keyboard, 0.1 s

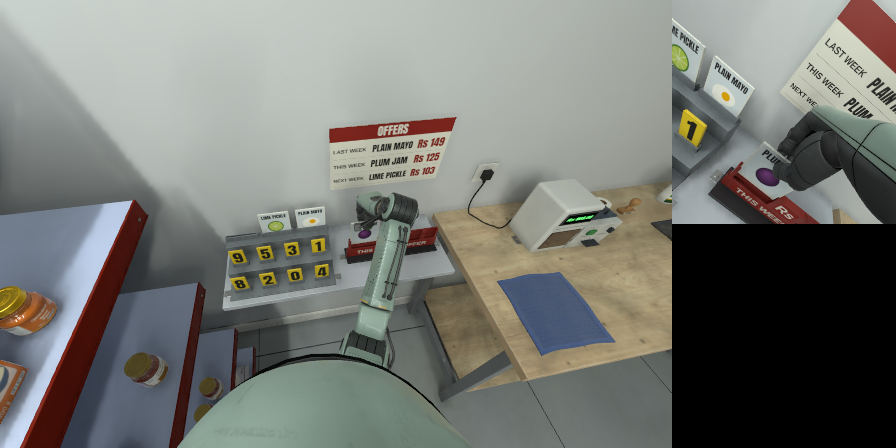R 95 674 594, -3 99 14, -26 -14 96, 0, tips 20 43 148, 27 63 150, 5 62 149, -16 61 144. Base. Head -6 49. Camera 852, 0 75 66, 100 0 0

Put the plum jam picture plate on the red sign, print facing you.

> f2 s1
